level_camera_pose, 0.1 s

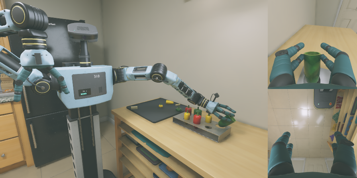R -295 111 435, 0 100 0, 80 0 60, 112, tips 19 -66 131, 19 66 131, -19 66 131, -19 -66 131. L 557 343 745, 73 29 -62, -65 0 -76, 41, tips 19 29 131, 19 -29 131, -19 -29 131, -19 29 131. Base. Camera 1330, 0 23 97, 100 1 0
R426528359500600500580500560112t500500500i500500500m500500500r500500500 L639586436573529438435500424041t500500500i500500500m500500500r500500500 B500500500

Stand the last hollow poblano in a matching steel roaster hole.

L637588438573529438435500424042t500500499m500518496r500482496
